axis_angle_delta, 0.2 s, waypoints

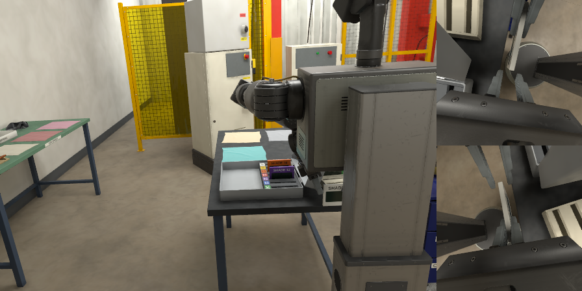R 282 -34 83, -1 57 -82, 100 1 0, 9. L 281 63 86, 0 -34 -94, -100 0 0, 28. Base. Camera -895 367 662, 95 6 -31, 4 -100 -6

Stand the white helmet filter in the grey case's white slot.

right position: 0.0 0.0 0.0; rotation: 0.22 -0.37 0.90 0.2; gripper: 0.6
left position: 0.1 -2.3 -0.1; rotation: -0.42 -0.66 0.62 0.2
base: 0.0 0.0 0.0
